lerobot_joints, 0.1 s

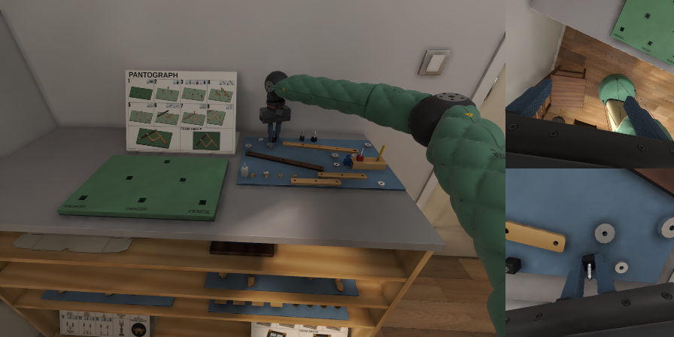R joints 94 28 -97 66 -85 87 -152, 994 -189 29, 0 0 -100, -16 99 0, 17. L joints 169 68 -134 101 121 -116 30, 548 543 485, 0 0 -100, 0 -100 0, 110. Torso joints 539. Base. Head -6 34. Camera 150 -7 466, 82 -9 -57, -11 -99 0
{"right_j1.pos": 93.8, "right_j2.pos": 28.0, "right_j3.pos": -96.5, "right_j4.pos": 65.5, "right_j5.pos": -85.1, "right_j6.pos": 86.6, "right_j7.pos": -152.1, "right_grip.pos": 15, "left_j1.pos": 169.1, "left_j2.pos": 67.5, "left_j3.pos": -133.7, "left_j4.pos": 101.2, "left_j5.pos": 121.3, "left_j6.pos": -116.0, "left_j7.pos": 30.0, "left_grip.pos": 100, "t1.pos": 539.1, "forward.pos": 0.0, "left.pos": 0.0, "turn_left.pos": 0.0, "pan.pos": -6.4, "tilt.pos": 34.1}

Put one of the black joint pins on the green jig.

{"right_j1.pos": 94.1, "right_j2.pos": 28.0, "right_j3.pos": -96.4, "right_j4.pos": 65.5, "right_j5.pos": -85.0, "right_j6.pos": 86.8, "right_j7.pos": -152.1, "right_grip.pos": 0, "left_j1.pos": 169.1, "left_j2.pos": 67.5, "left_j3.pos": -133.7, "left_j4.pos": 101.2, "left_j5.pos": 121.3, "left_j6.pos": -116.0, "left_j7.pos": 30.0, "left_grip.pos": 100, "t1.pos": 539.1, "forward.pos": 0.0, "left.pos": 0.1, "turn_left.pos": 0.0, "pan.pos": -6.4, "tilt.pos": 34.1}
